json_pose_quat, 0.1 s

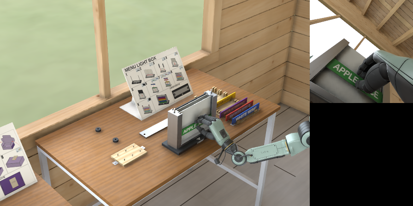R 519 -450 102, 28 -95 -16, 4 -15 99, 16, tips 19 37 149, 30 73 150, 8 73 150, -13 48 80. Base. Camera 1551 1085 1344, -39 -76 -52, -89 46 -1
{"arm": {"position": [0.519, -0.450, 0.102], "rotation": [0.643, 0.753, 0.107, 0.092], "gripper": 0.016, "thumb": [0.019, 0.037, 0.149], "index": [0.030, 0.073, 0.150], "middle": [0.008, 0.073, 0.150], "ring": [-0.013, 0.048, 0.080]}, "base": [0.000, 0.000, 0.000]}

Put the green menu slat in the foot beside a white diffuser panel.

{"arm": {"position": [0.520, -0.455, 0.101], "rotation": [0.644, 0.752, 0.104, 0.091], "gripper": 0.018, "thumb": [0.019, 0.035, 0.150], "middle": [0.008, 0.072, 0.150], "ring": [-0.013, 0.048, 0.079]}}
